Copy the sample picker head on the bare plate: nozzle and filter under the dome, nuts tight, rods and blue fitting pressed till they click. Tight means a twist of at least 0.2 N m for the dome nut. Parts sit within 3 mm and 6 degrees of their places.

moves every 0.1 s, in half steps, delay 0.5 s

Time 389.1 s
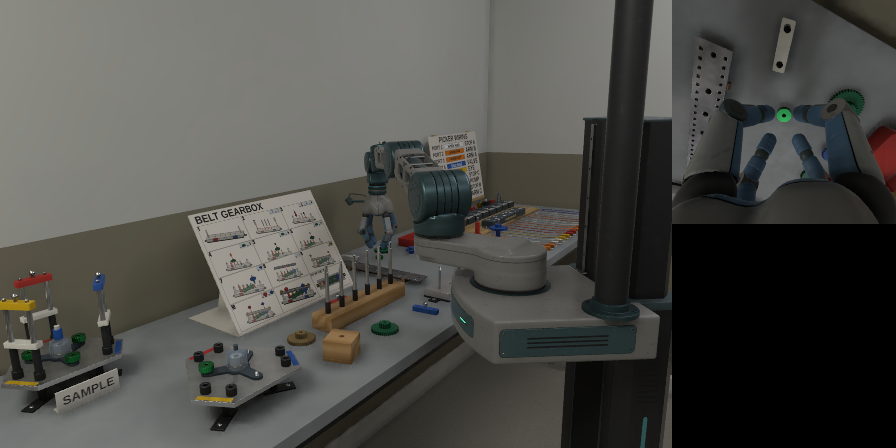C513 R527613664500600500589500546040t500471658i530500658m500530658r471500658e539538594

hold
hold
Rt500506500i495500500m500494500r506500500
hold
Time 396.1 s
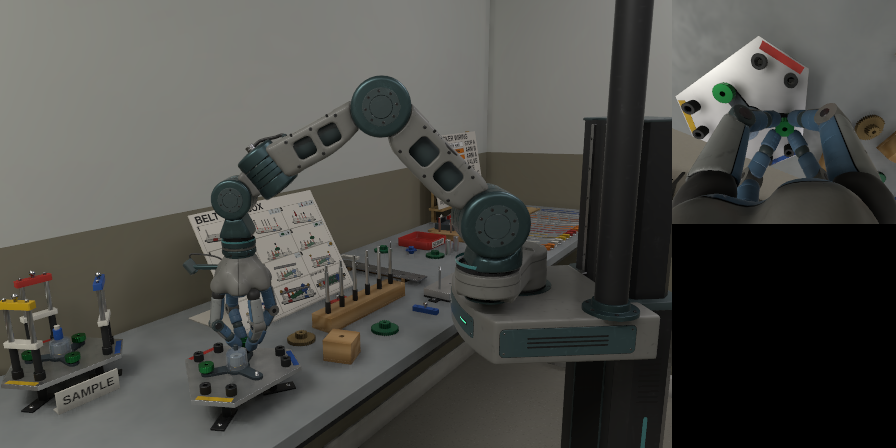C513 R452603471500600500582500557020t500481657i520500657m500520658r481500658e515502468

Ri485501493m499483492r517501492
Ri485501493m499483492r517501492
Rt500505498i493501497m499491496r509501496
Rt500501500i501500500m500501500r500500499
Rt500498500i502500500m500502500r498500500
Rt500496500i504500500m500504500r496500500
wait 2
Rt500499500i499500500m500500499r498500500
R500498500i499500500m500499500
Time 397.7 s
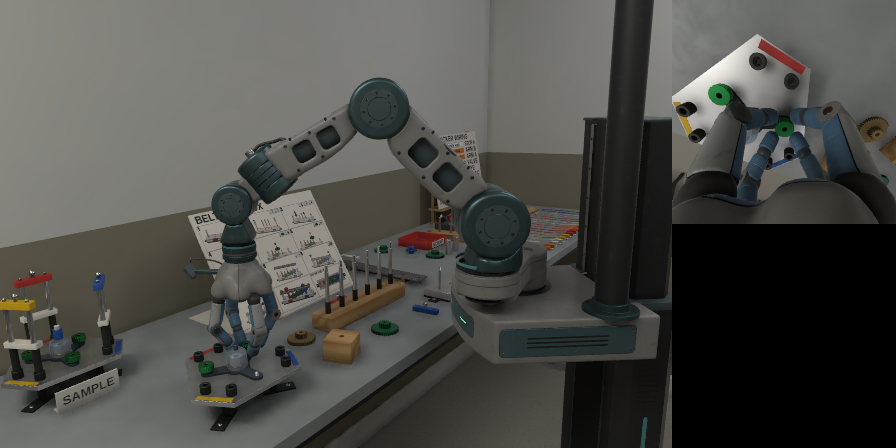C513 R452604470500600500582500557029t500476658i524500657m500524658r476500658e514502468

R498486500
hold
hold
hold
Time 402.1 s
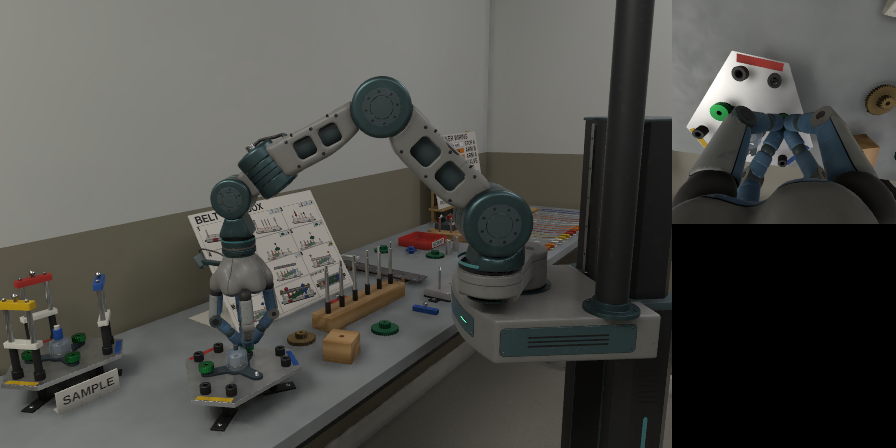C513 R452602471500600500596500528007t500486655i513500655m500513655r487500655e515502468

R500500500500384500500i501500500
R500500500500384500500
R500500500500386500500
R500500500500386498500
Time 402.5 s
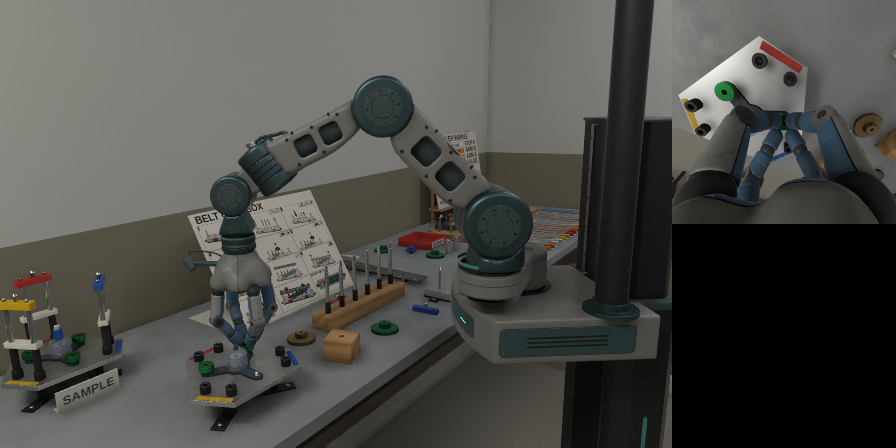C513 R452600471500600500569500573017t500482658i518500657m500518657r482500657e516501468

R500500500500384498500e496500501
R500502502500384500500
R500500500500386500500
R500500502500386500500
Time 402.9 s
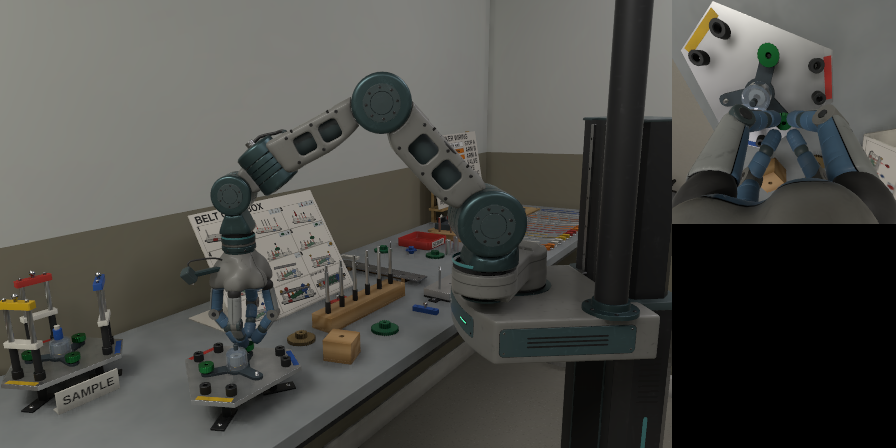C513 R452600471500600500491500600018t500481658i519500657m500518657r481500657e515500469

R498500500500384500500
R500500500500384498500
R500500500500386498500e496500503
R500500500500386500500
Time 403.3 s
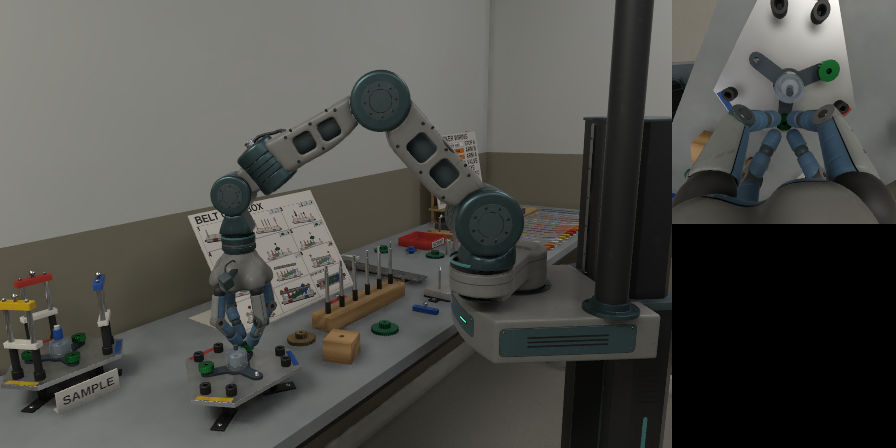C513 R452600471500600500419500559018t500481658i519500657m500518657r481500657e514499469

R502500500500386500500
R500500500500384500500
R498500500500384500500
R500500500500386500500
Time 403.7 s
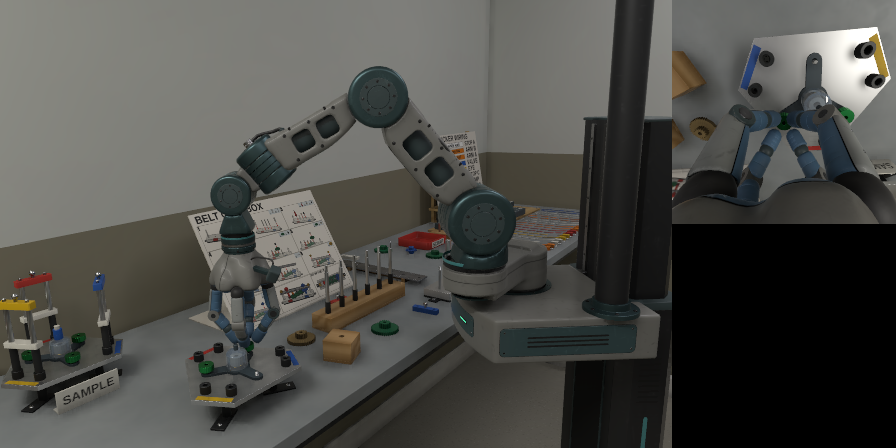C513 R452600471500600500402500479018t500481658i519500657m500518657r481500657e514498470

R500500500500386500500
R500500502500384500500e498498502
R500500500500384500500
R502500498500386500500
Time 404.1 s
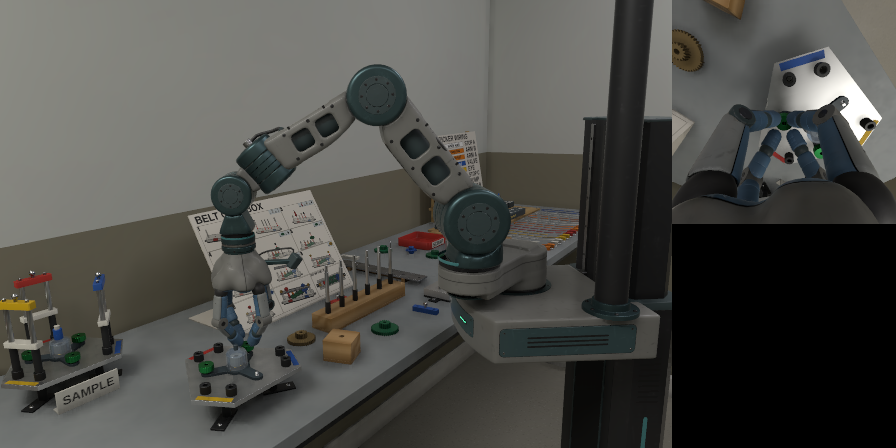C513 R452600471500600500451500413018t500481658i519500657m500518657r481500657e513497472

R500500500500386500500
R500502502500392500500
R500510500500432500500
R500518500500474500500
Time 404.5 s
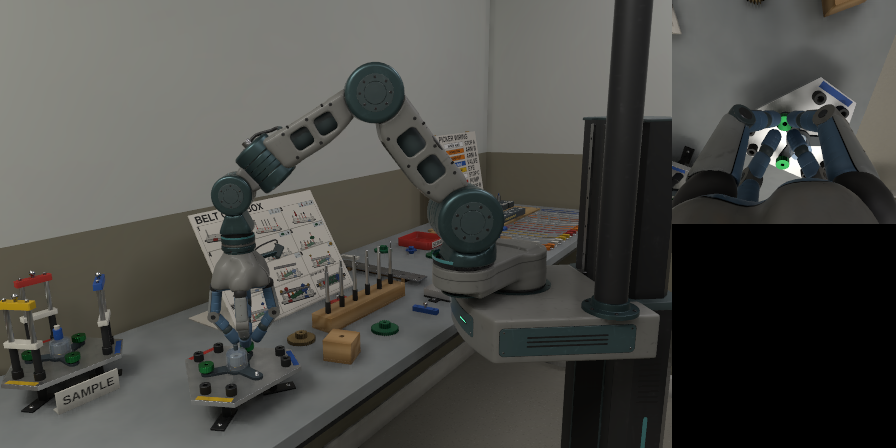C513 R452600471500600500533500406018t500481658i519500657m500518657r481500657e512496473

R500514500
hold
Rt500501500
hold
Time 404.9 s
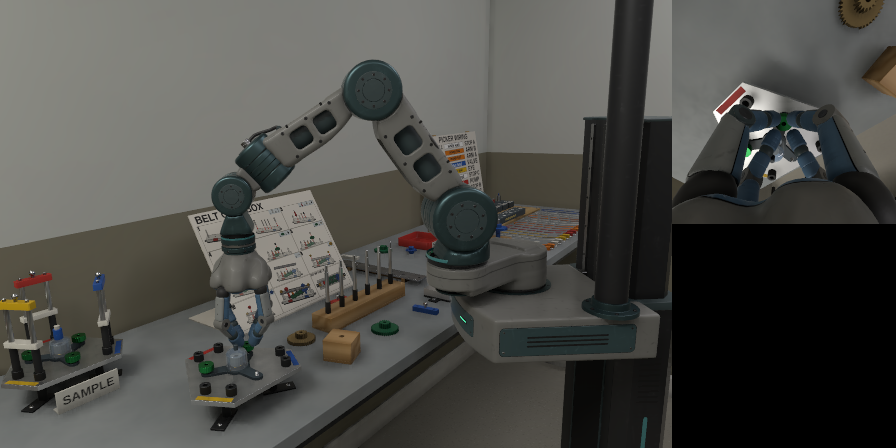C513 R452601471500600500587500450018t500481658i519500657m500518657r481500657e511495474

Rt500505498i493500497m500493497r507500497
Rr508500497
R500508502500510500500
R500508502500548500500
R500508500500592500500
R500508500500614498500t500504498e502512488
R500508500500618498500
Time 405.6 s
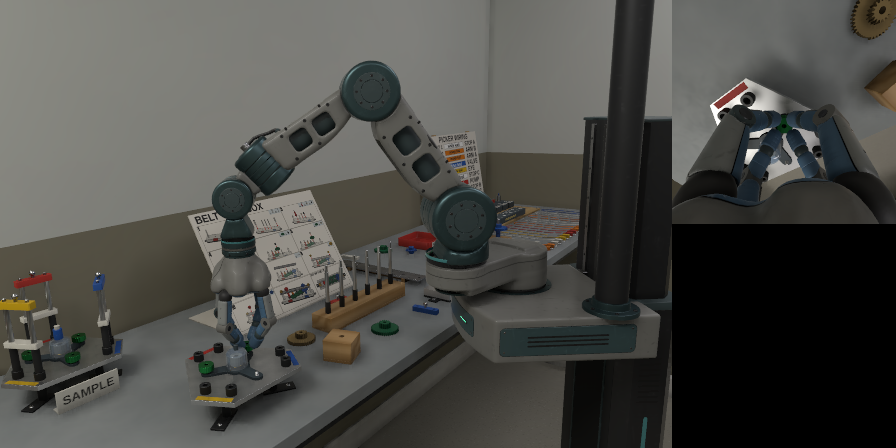C513 R452602471500600500588500452017t500482657i518500657m500517657r482500657e511495474

R500508500502618500500
R500508500502618500500
R500508502500618500500
R500508502500618500500
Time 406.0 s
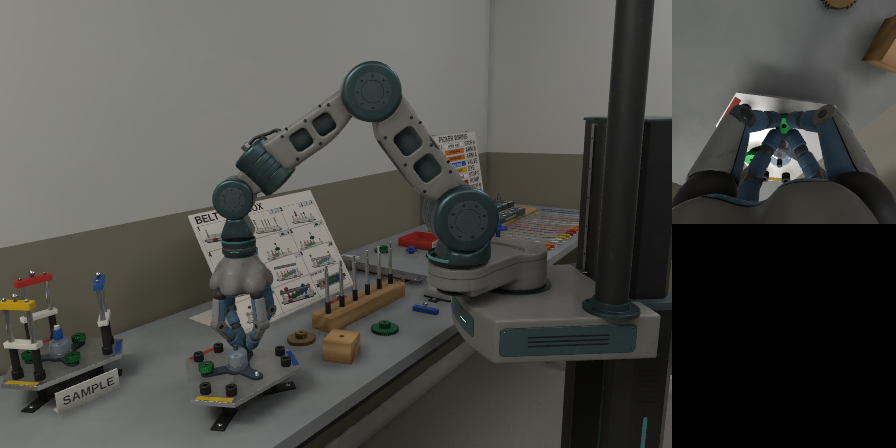C513 R452602471500600500551500414016t500482657i517500657m500517657r483500657e511496473

R500508500500618498500
R500508500500618498500
R500508500500616500500
R502508500500616500500e505512491
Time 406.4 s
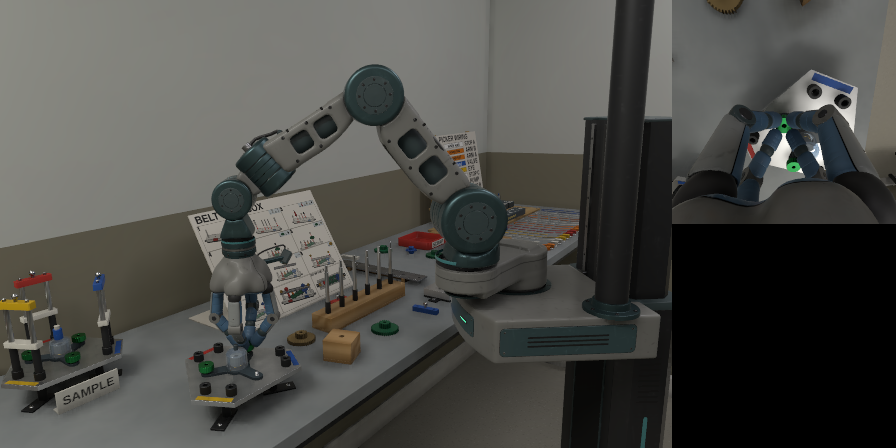C513 R452602471500600500469500405015t500483657i517500657m500517656r483500657e512497472

R500510500500618500500
R500510500500618500500
R500510500500618500500
R500510500500618500500
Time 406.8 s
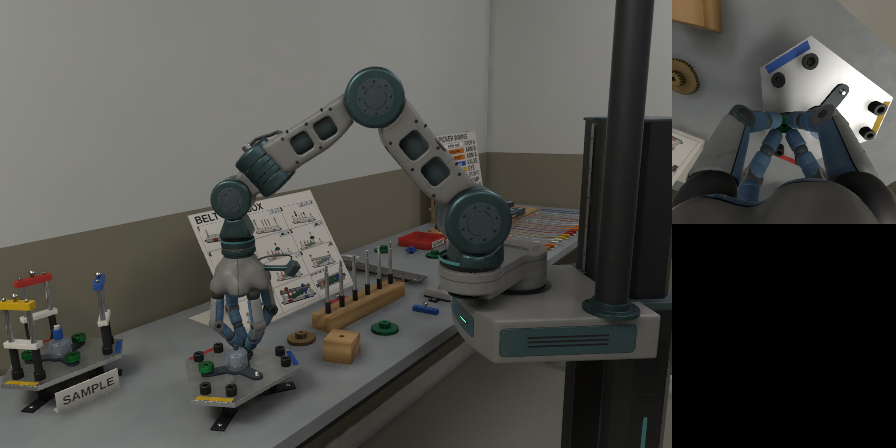C513 R452602471500600500408500460015t500483657i517500656m500516656r483500657e512498471

R500510500500618500500
R500510500500618500500
R500510500500618500500
R500510500498618500500m500498499r506500497
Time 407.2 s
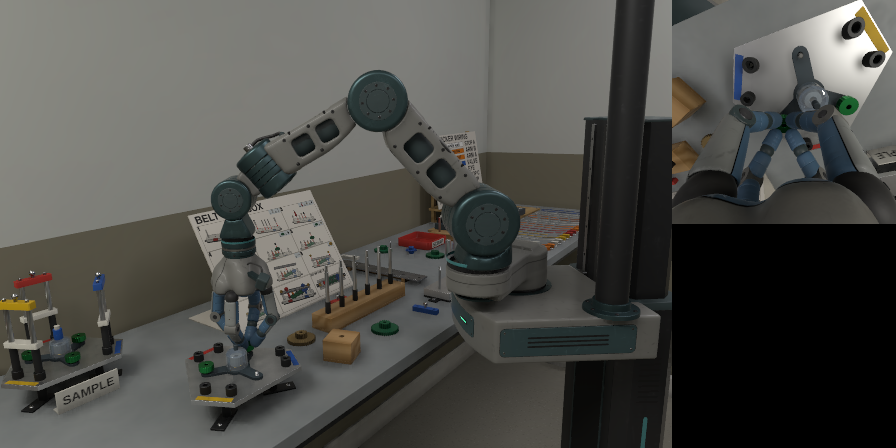C513 R452602471500600500409500542014t500483656i517500656m500516656r483500657e513500469

R500510500498618500500m500497499e504510497
R500510500500618500500e501514494
R500510500500618500500t500503499i497500499m500497499r506500498e501510496
R500510500500618500500t500504498i495500498m500495498r506500497e501510496
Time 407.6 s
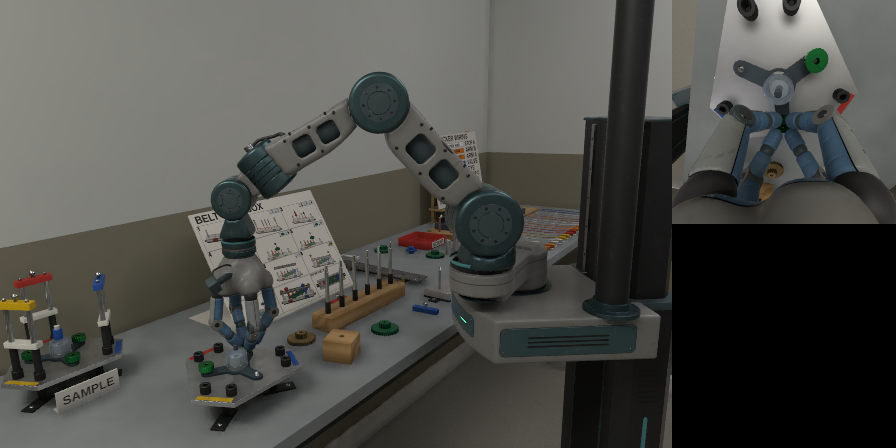C513 R452602471500600501472499596012t500483656i516500656m500514655r483500657e514500469

R500510502500618498500t500504498i494500497m500494497r506500497
R500510500500610498500t500504498i493500496m500493496r507500496
R500510500500570500500t500504498i492500496m500492496r508500496
R500510500502528500500i491500495m500490495r510500495
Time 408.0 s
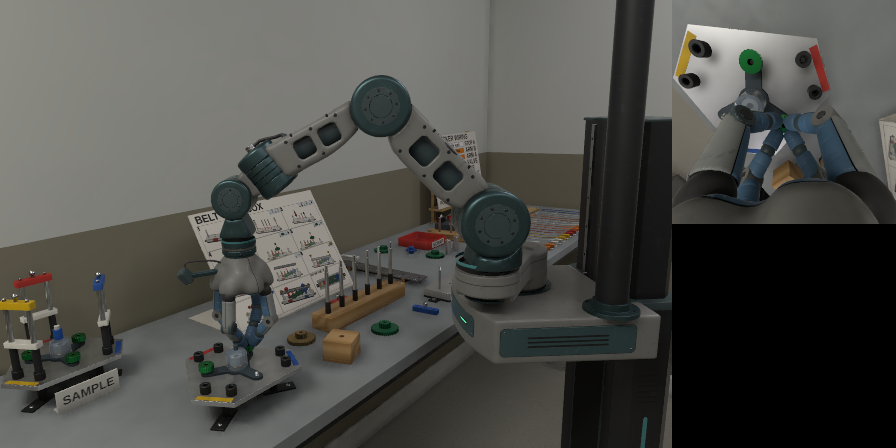C513 R452602471500600500553500585010t500485656i513500655m500513655r487500655e515502468

Rt500505498i490500495r511500495
Rt500506497i489500494m500488494r512500494
Ri488500494
R500502502t500504498i492500496m500492496r508500496
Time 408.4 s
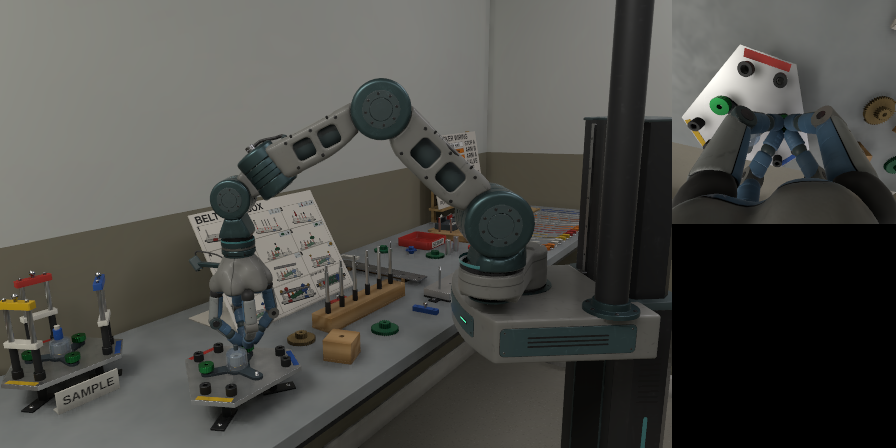C513 R452602471500600500595500530008t500487655i513500655m500513655r487500655e515503468

R500494502500494500500t500499501i499500500m500499500r501500500
R500492500500454500500t500495502i505500502m500505502r495500502
R500490500500412500500t500495503i506500503m500506503r495500503
R500496500500390500500t500496502r495500502
R500498502498386500500m500502501
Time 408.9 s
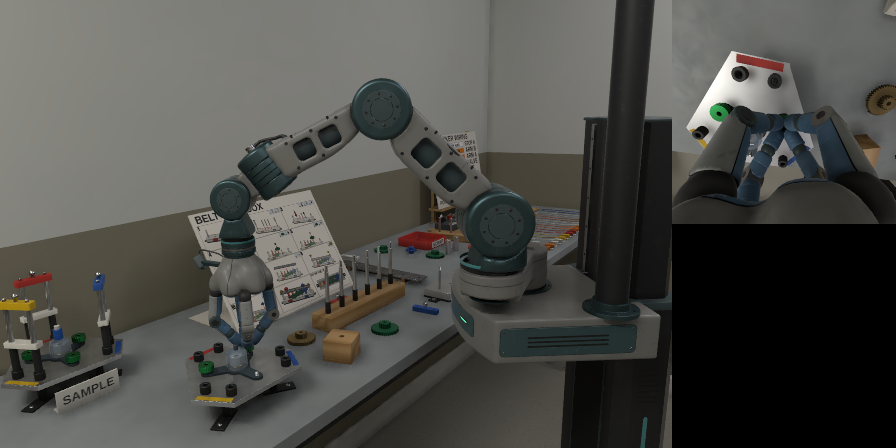C513 R452602471500600500596500528008t500487655i513500655m500513655r487500655e515503468

R500500500498384500500i501500500
R500500500500384500500e500500500
R500500500500384500500
R500500500500386500500
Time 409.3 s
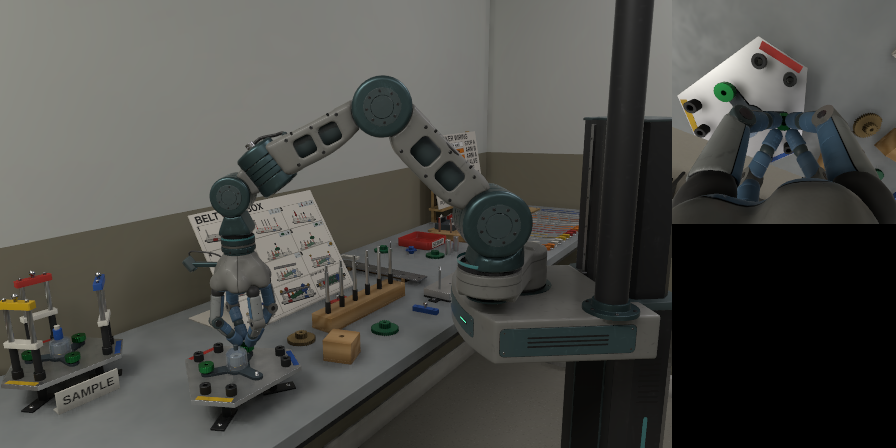C513 R452601471500600501569500573017t500482657i518500657m500518657r482500657e515501468

R500500502500386500500
R500500500500384500500
R500500500500384500500
R500500500500386500500
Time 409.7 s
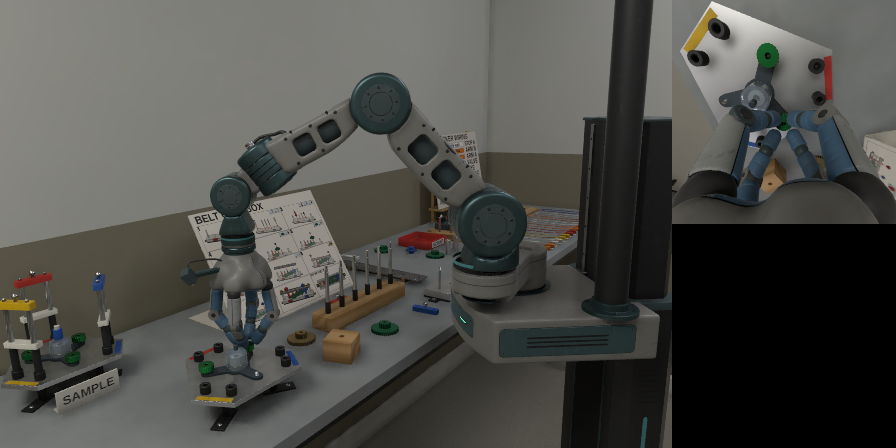C513 R452601471500600500491500600018t500482658i519500657m500518658r481500657e515500469

R500500502500386498500e498500500
R500500500500384498500
R500500498500384500500
R500502500500386500500
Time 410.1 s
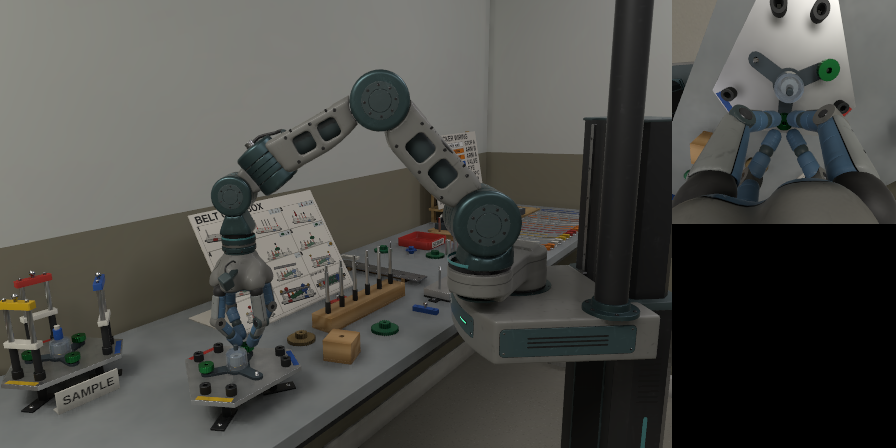C513 R452601471500600500419500559018t500482658i519500657m500518658r481500657e514499470

R500500502500386500500
R500500500500384500500
R500500500500384500500
R500500500500386500500
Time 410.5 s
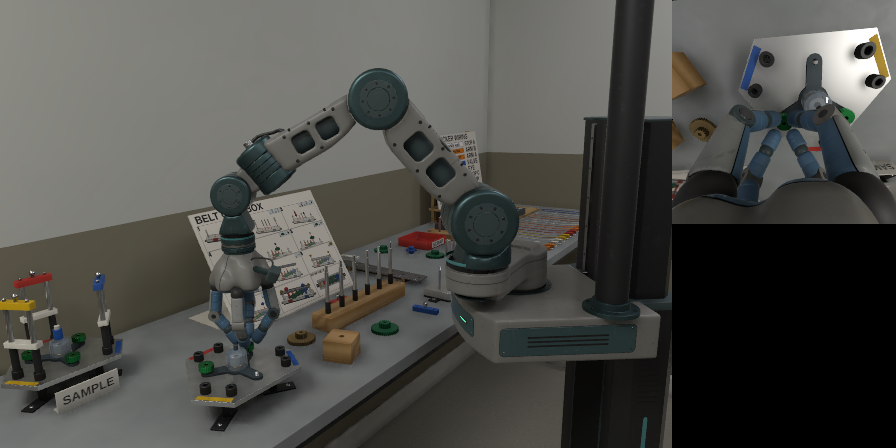C513 R452601471500600500402500478018t500482658i519500657m500518658r481500657e514498470

R500500500500386500500e500498502
R500500500500386500500
R502500500500386500500
R500500502500384500500
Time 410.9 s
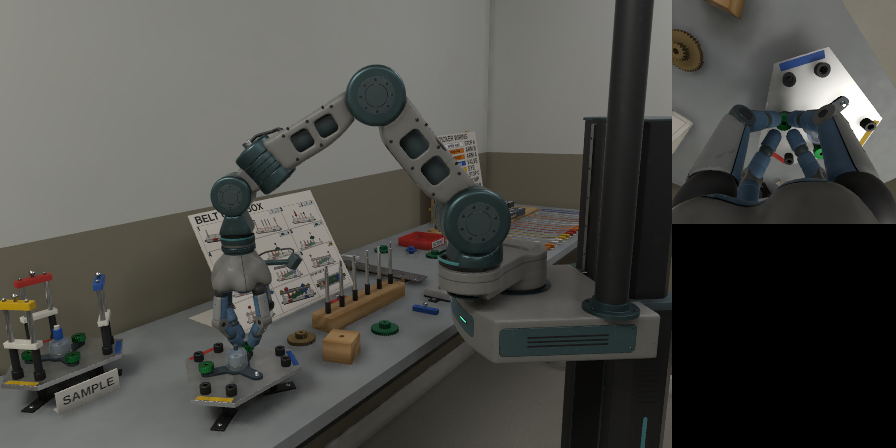C513 R452601471500600500451500413018t500482658i519500657m500518658r481500657e513497472

R500500502500384500500
R500502500500392500500
R500510500500432500500
R500518500
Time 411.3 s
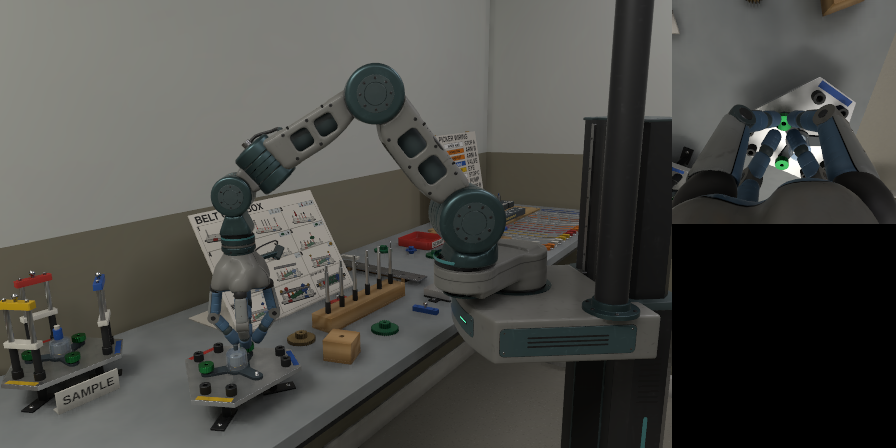C513 R452601471500600500533500405018t500482658i519500657m500518658r481500657e512496473

R500514500
R500510500500500500500
hold
Ri499500500
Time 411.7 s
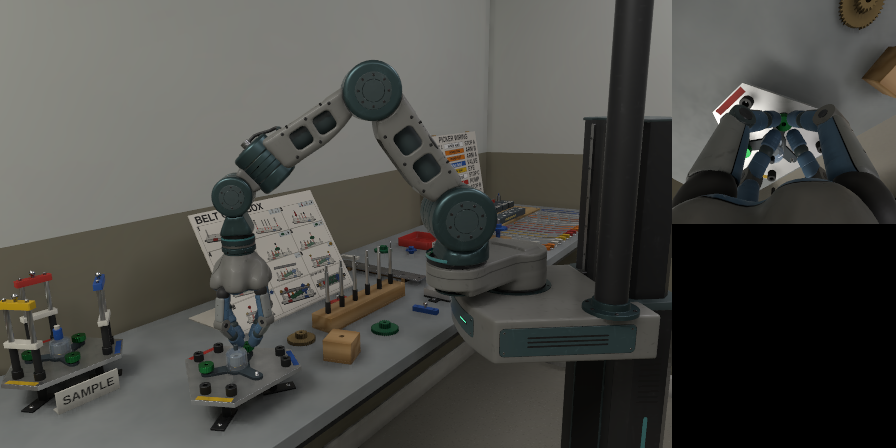C513 R452602471500600500587500450018t500482658i519500657m500518658r481500657e511495474

Rt500505498i493500497m500493497r506500498
Ri492500497r507500497
R500508500500510500500i493500497m500493497
R500508500500548500500
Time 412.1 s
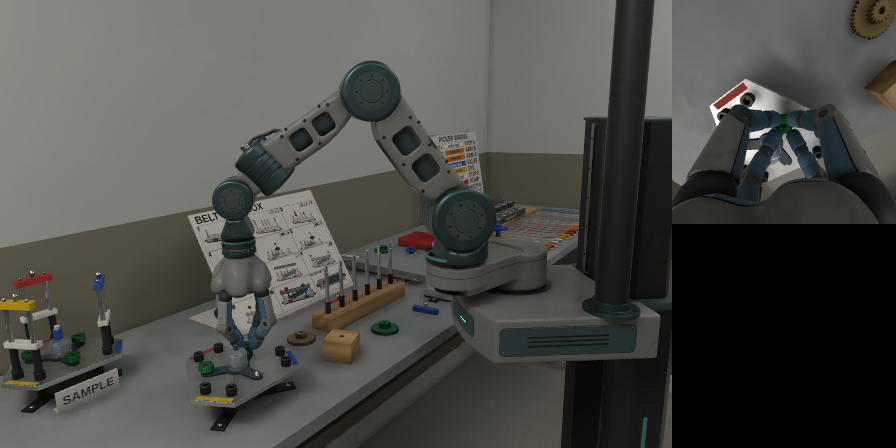C513 R452602471500600500588500452018t500481658i519500657m500518657r482500657e511495474

R500510500500590500500e500510490
R500510500500614498500e502512488
R500510500500618498500
R500510500500618500500
R500510500500618500500
R500510500500618498500
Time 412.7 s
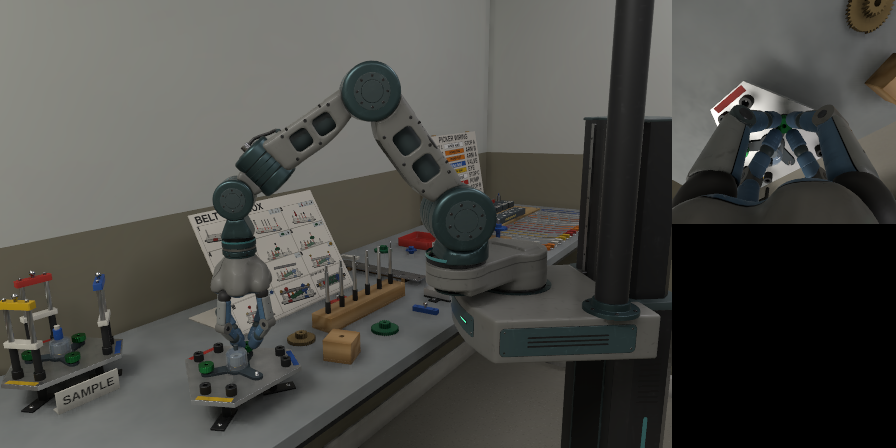C513 R452602471500600500575500434016t500482657i517500657m500517657r483500656e511496474

R500510500500618498500
R500510500500618500500
R500510500500618500500
R500510502500618498500e501514492
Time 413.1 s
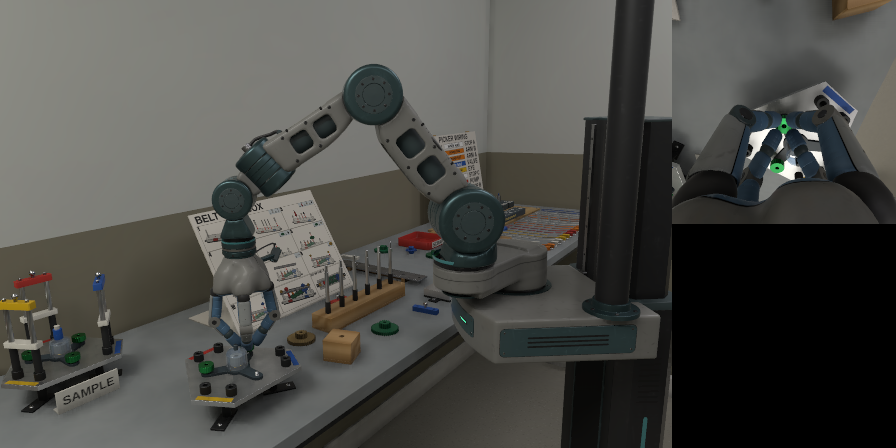C513 R452602471499600500501500400016t500482657i517500657m500517657r483500656e512497472

R500510502500618498500
R500510500500618500500
R500510502500618500500
R500510502500618498500
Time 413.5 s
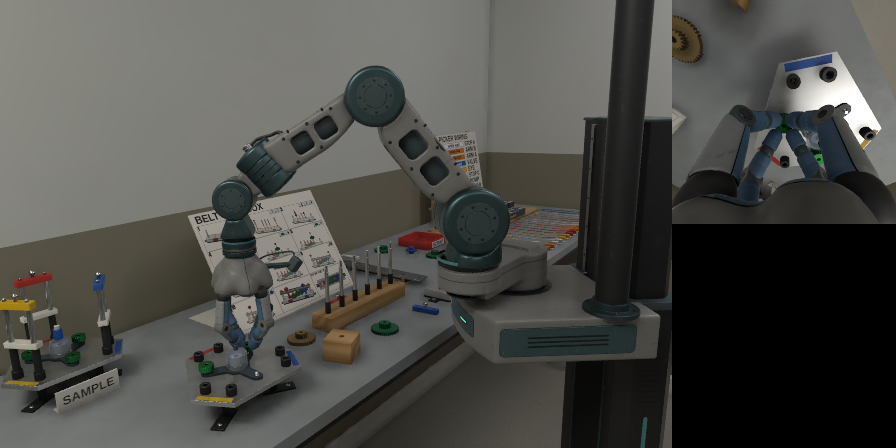C513 R452602471499600500425499433016t500482657i517500657m500517657r483500656e513498471

R500510502500618498500
R500510502500618500500
R500510502500618500500
R500510502500618500500
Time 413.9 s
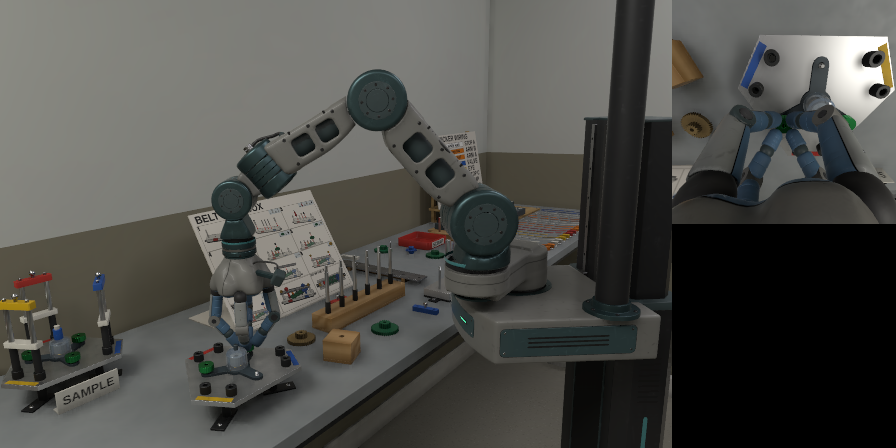C513 R452602471499600500401499512016t500482657i517500657m500517657r483500656e513499470

R500510502500618500500e503512493
R500510502500618500500e503514493
R500510500500618500500
R500510502500618500500
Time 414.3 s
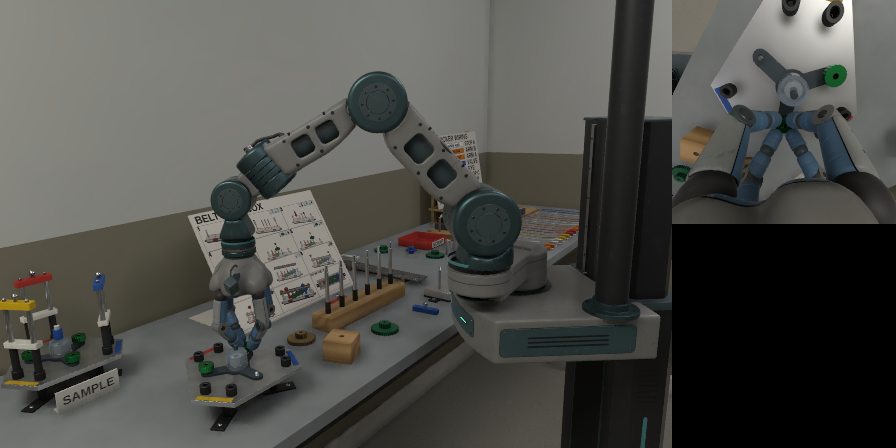C513 R452602471500600500443500582016t500482657i517500657m500517656r483500656e514500469

R500510502500618500500
R500510500500618500500t500505497i497500498r505500498
R500510500500610498500
R500510500500572498500
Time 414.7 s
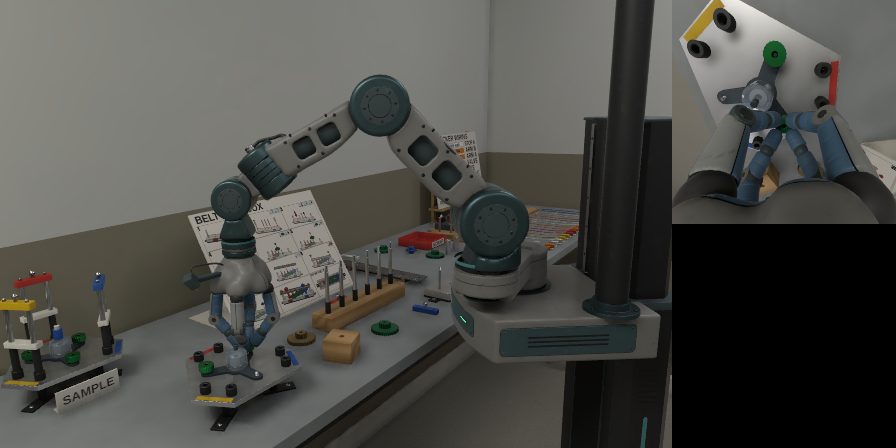C513 R452603471500600500524500597015t500482657i516500656m500517656r483500656e514502468

Rt500503499i495500498m500493497r506500497
hold
R500512500500502500500t500502500i495500498m500493497r505500498
Rt500503499i494500497m500493497r506500497
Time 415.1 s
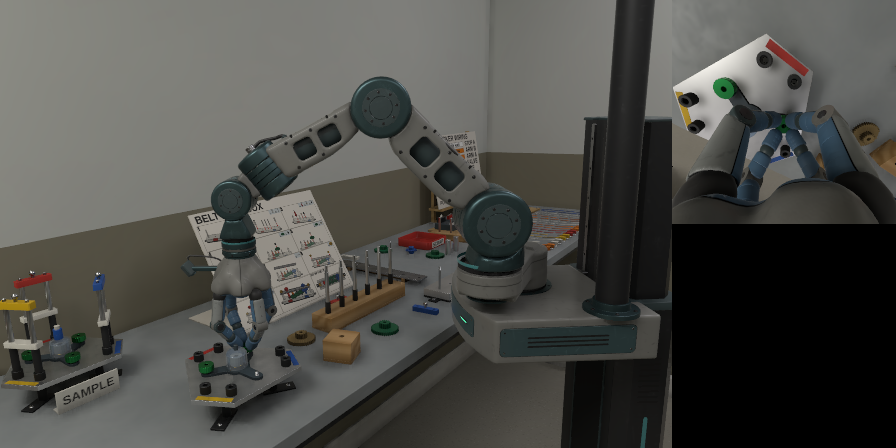C513 R452602471500600500588500547014t500484656i516500656m500517656r483500656e515502468

Ri493500496m500492496r507500496
R500510500t500504498i491500496m500491495r509500496
R500502500t500505498i490500495m500490495r510500495
R500496500500494500500t500506497i489500494m500488494r511500494
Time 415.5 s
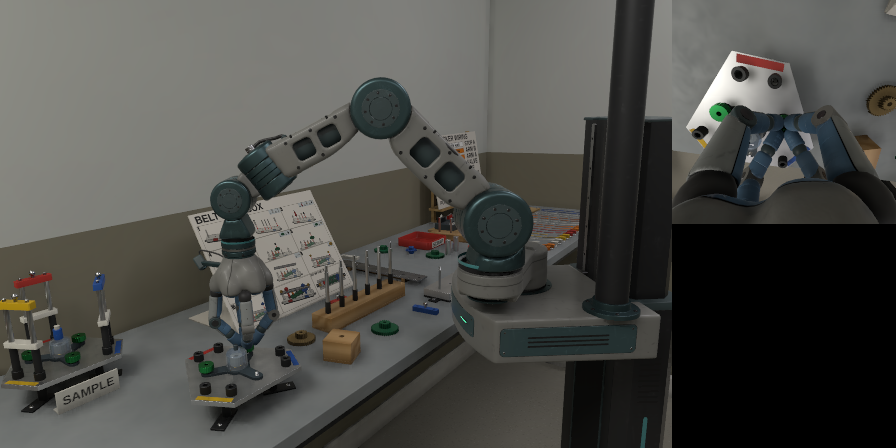C513 R452602471500600500596500528008t500487655i513500654m500513655r486500655e515502468

R500492500500454500500i488500494r512500494
R500490500500412500500t500504498i491500496m500491495r509500496e504498499
R500492500500390500500t500502499i495500497m500494497r505500497
R500494500500386500500t500499500i499500499m500498499r501500499
R500500502500384500500t500493503i508500503m500507503r493500503
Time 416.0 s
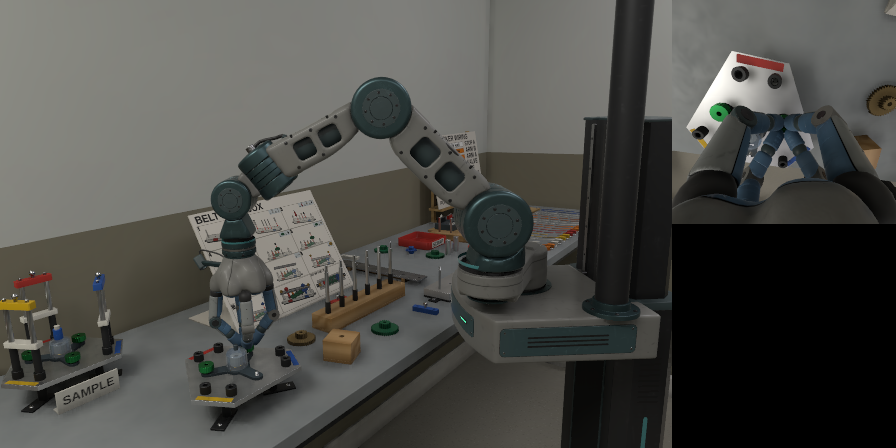C513 R452602471500600500596500528008t500487655i513500655m500513655r487500655e515502468

R500502502500384500500t500494503m500507503r493500503
R500500500500384500500i505500503
R500500500500386500500
R500502500500386500500e498500500
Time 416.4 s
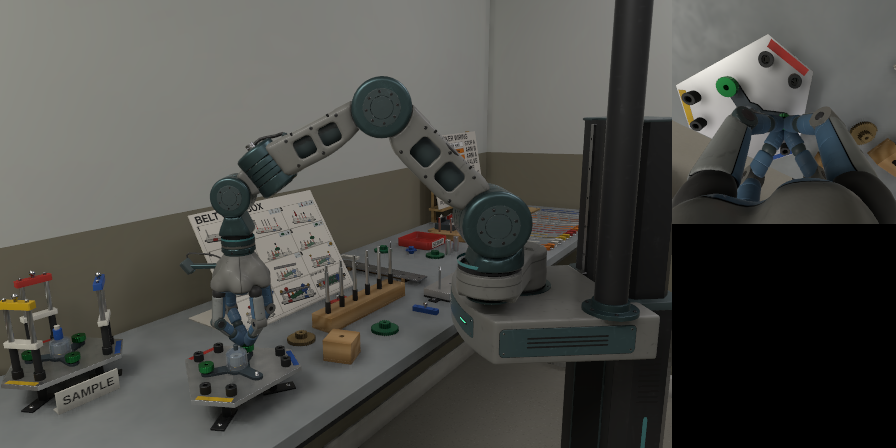C513 R452601471500600500561500580004t500488654i511500654m500511654r489500654e515501468

R500502502500386498500
R500500500500384498500
R500500502500384500500
R500500500500384500500
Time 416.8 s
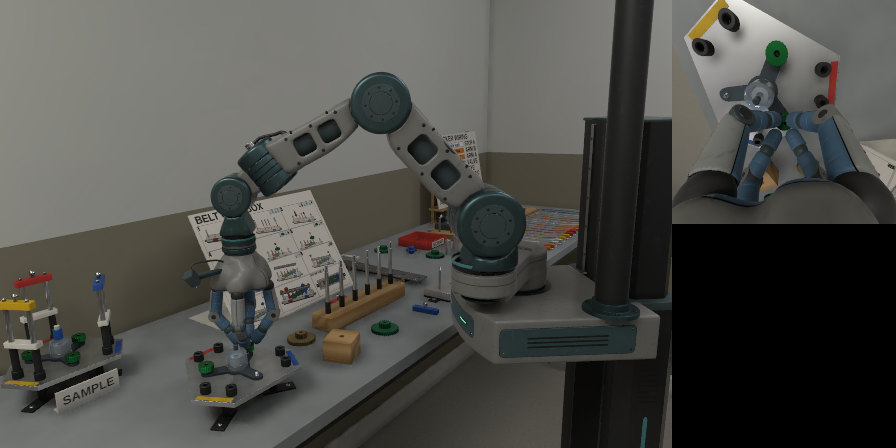C513 R452601471500600500480500598017t500482657i518500657m500518657r482500657e515500469

R502498498500386500500
R500500500500386500500e498498502
R500500502500386498500
R500500500500384500500
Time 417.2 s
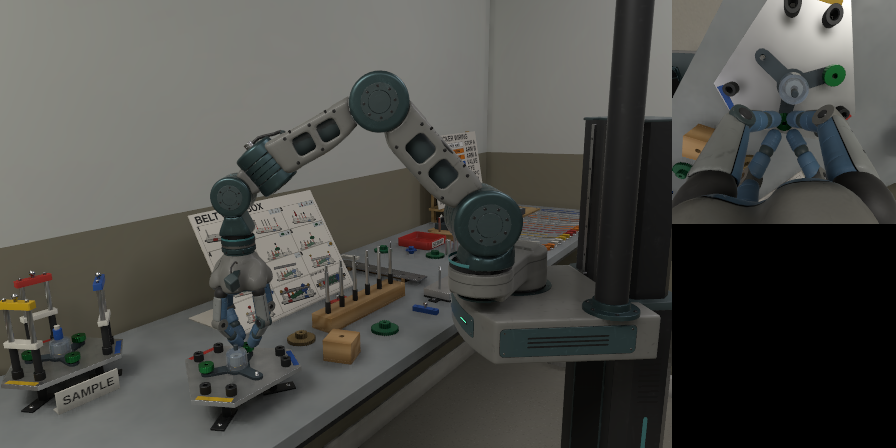C513 R452601471500600500413500550017t500482657i518500657m500518657r482500657e514499470

R498500500500384500500
R500500500500386500500
R500500500500386500500
R500500500500384500500e498498502
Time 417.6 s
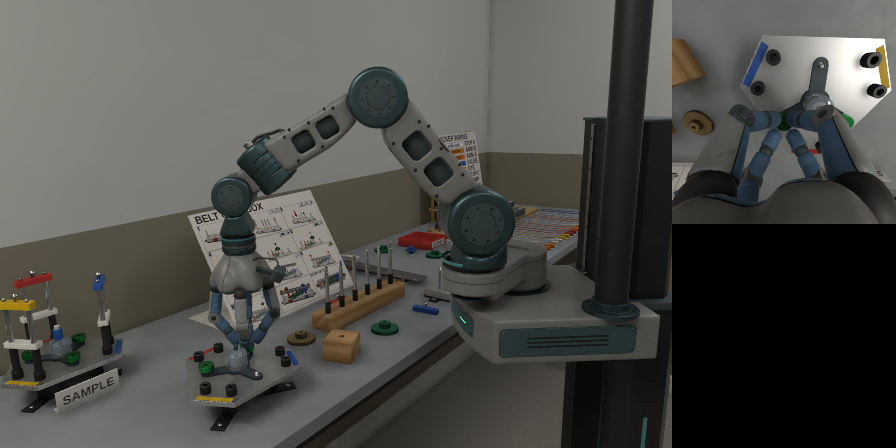C513 R452601471500600500405500469018t500482657i518500657m500518657r482500657e513498471

R500500500500384500500
R502500500500386500500
R500500502500386500500
R500500500500386500500
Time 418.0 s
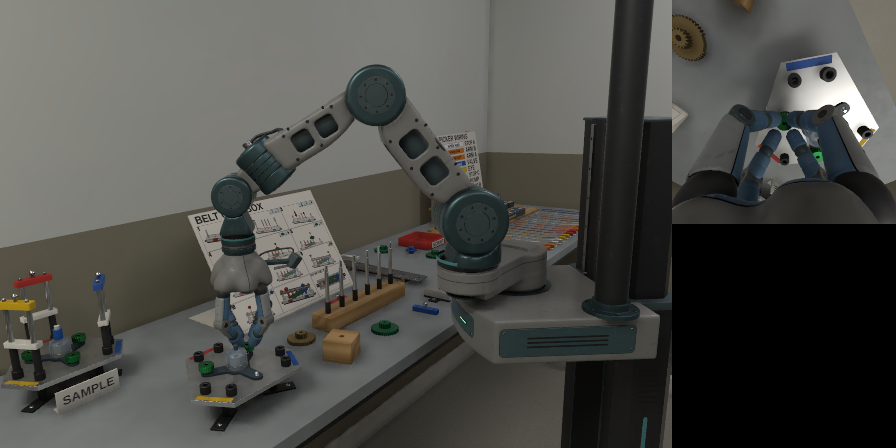C513 R452601471500600500460500408018t500482657i518500657m500518657r482500657e513497472

R500502498500392500500
R500510500500432500500
R500518502500474500500
R500514502
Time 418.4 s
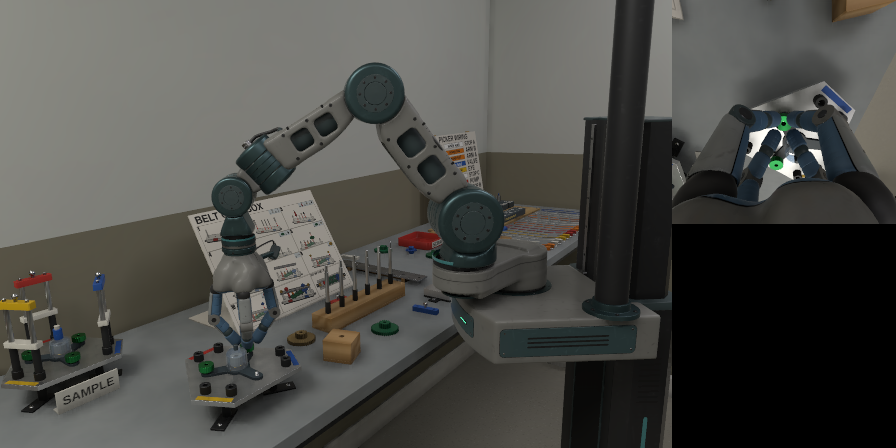C513 R452601471500600500543500410018t500482657i518500657m500518657r482500657e512496473

R500510500
R500510500r500500501
hold
Rt500504498i493500496m500494497r506500497
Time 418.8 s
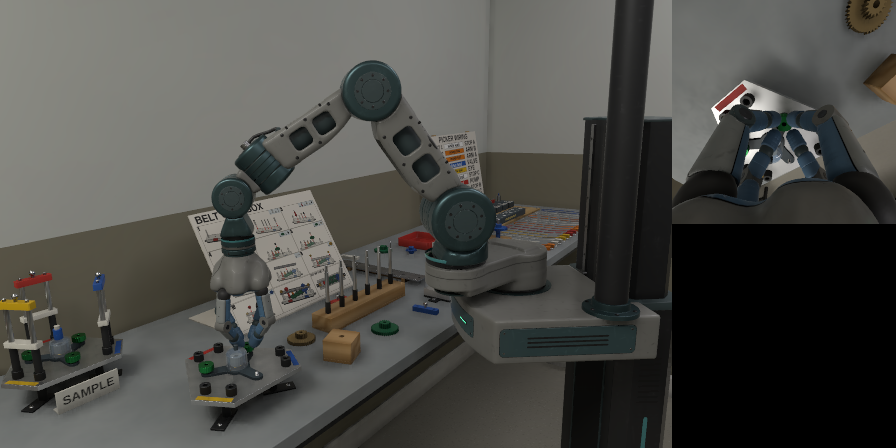C513 R452602471500600500587500451018t500482657i518500657m500518657r482500657e511496475

Rt500505498i492500497m500493497r507500497
R500510500500510500500
R500510500500548500500e500508490
R500510500500590498500i493500497
R500510500500612498500
R500510500500618500500
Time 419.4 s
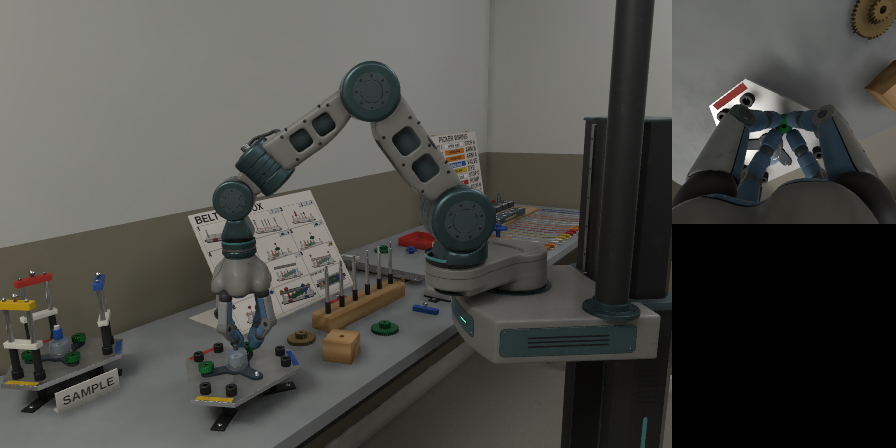C513 R452603471500600500588500452016t500483657i517500657m500517656r483500656e510496475

R500510500502618500500
R500510500502618498500
R500510500500618498500
R500510500500618500500
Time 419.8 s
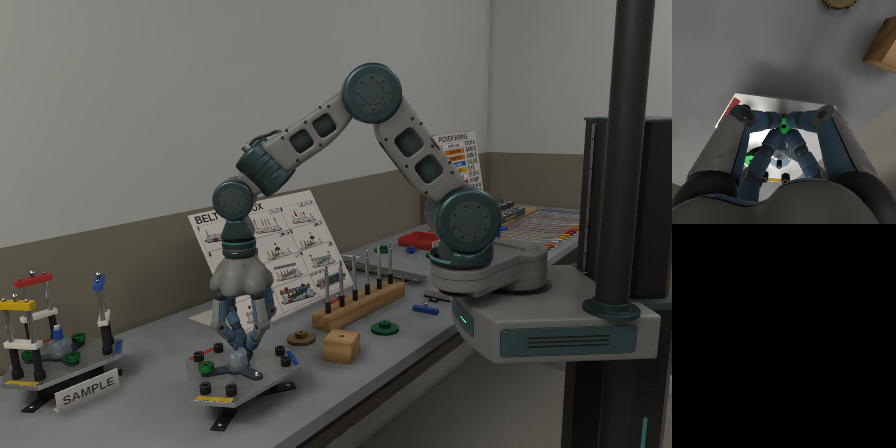C513 R452603471500600500551500414015t500483657i517500657m500517656r483500656e511496473

R500510500500618500500e503512491
R500510500500618500500e502514490
R500510502500618500500
R500510502500618500500
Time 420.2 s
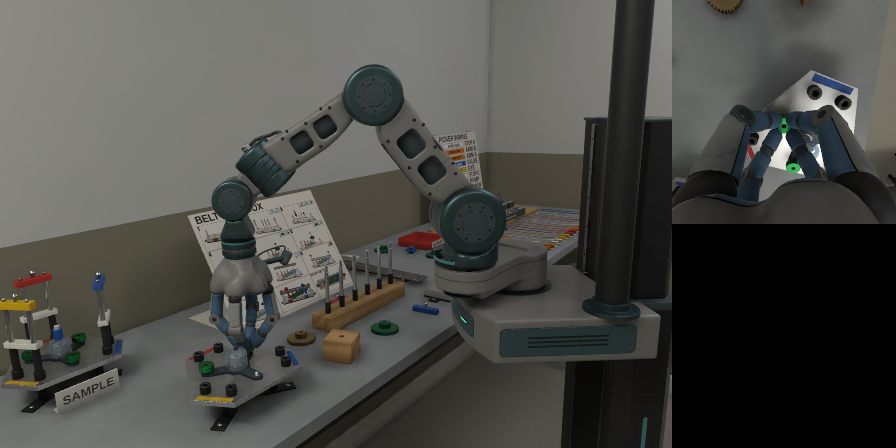C513 R452603471500600500469500405015t500483657i517500657m500517656r483500656e512497472

R500510502500618498500
R500512502500618498500
R500512502500618500500
R500512502500618500500
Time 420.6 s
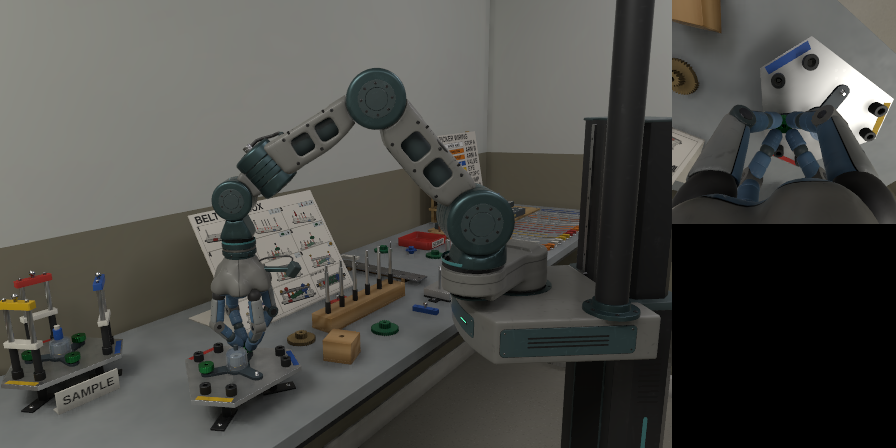C513 R452603471500600500408500460014t500483657i517500657m500516656r483500656e513499470

R500512502500618500500m500497499r504500498
R500512502500618500500e501512494
R500512500500618500500e503512493
R500512500500618500500m500496498e501512496
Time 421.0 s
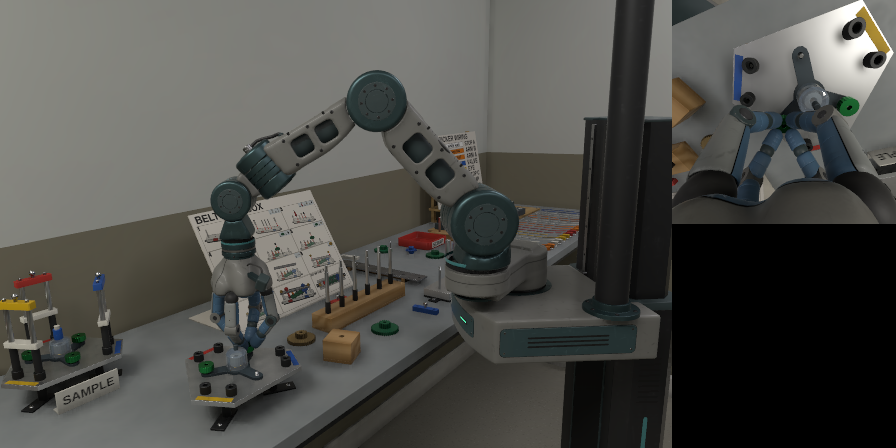C513 R452603471500600500409500542013t500483657i517500657m500515656r484500656e513500470

R500512502500618498500
R502512502500618498500t500503498i495500497m500496498r504500498
R502512502500618500500t500504498i495500498m500494498r506500498
R502512502500618500500t500505498i493500497m500493497r507500497
